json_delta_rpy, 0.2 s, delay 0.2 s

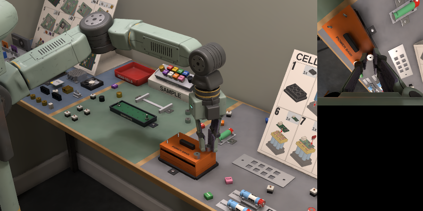R 449 -531 76, 0 0 -100, 65 -76 0, 15. Base. Camera -648 -953 856, 78 40 -49, 43 -90 -5

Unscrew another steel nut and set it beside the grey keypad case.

{"arm": {"position": {"x": 0.7, "y": -0.6, "z": 0.0}, "rotation": {"roll": 0.0, "pitch": 0.0, "yaw": -24.7}, "grip": 0.25}}
